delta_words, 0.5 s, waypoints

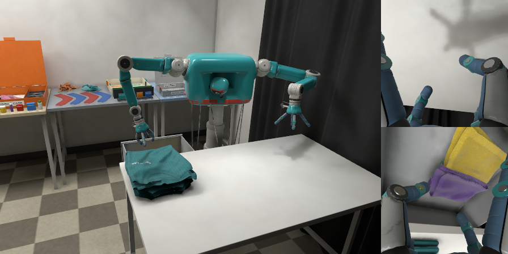R -258 790 1628, 31 95 -8, 95 -31 8, 60, tips 0 -37 123, 95 0 110, 0 36 123, -92 0 112. L 618 612 1522, 4 99 -12, 25 11 96, 60, tips 0 37 123, 96 0 109, 0 -37 123, -90 0 114. Base. Camera 1615, 1 39 92, 100 -3 0

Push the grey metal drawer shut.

R left 18 up 22 away 39 tipnear 4 cw 8 open 1t500500500i501500499m500500500r497500497 L right 0 open 1t500500500i500500500m500500500r496500496 B500500500
